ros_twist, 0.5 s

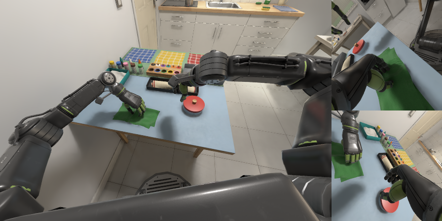R 440 -120 169, 4 2 -100, 96 27 5, 38, tips 15 20 124, 21 74 126, 4 73 125, -12 74 121, -28 76 109. L 482 103 15, 0 -1 -100, 41 91 -1, 31, tips 15 -23 124, 21 -69 125, 4 -69 125, -12 -68 122, -28 -70 109. Base. Camera 96 -11 518, 60 -9 -79, -14 -99 0

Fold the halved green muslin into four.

right_twist: {linear: {x: 0.000, y: 0.000, z: 0.000}, angular: {x: 0.00, y: 0.00, z: 0.00}}
right_gripper: {position: 0.039}
right_thumb: {thumb_x: 0.000, thumb_y: 0.000, thumb_z: 0.000}
right_index: {index_x: 0.000, index_y: 0.000, index_z: 0.000}
right_middle: {middle_x: 0.000, middle_y: 0.000, middle_z: 0.000}
right_ring: {ring_x: 0.000, ring_y: 0.000, ring_z: 0.000}
right_little: {little_x: 0.000, little_y: 0.000, little_z: 0.000}
left_twist: {linear: {x: 0.000, y: 0.000, z: 0.000}, angular: {x: 0.00, y: 0.00, z: 0.00}}
left_gripper: {position: 0.015}
left_thumb: {thumb_x: 0.000, thumb_y: -0.010, thumb_z: 0.001}
left_index: {index_x: 0.000, index_y: 0.014, index_z: -0.001}
left_middle: {middle_x: 0.000, middle_y: 0.015, middle_z: 0.000}
left_ring: {ring_x: 0.000, ring_y: 0.015, ring_z: 0.000}
left_little: {little_x: 0.001, little_y: 0.015, little_z: 0.000}
cmd_vel: {linear: {x: 0.000, y: 0.000}, angular: {z: 0.000}}
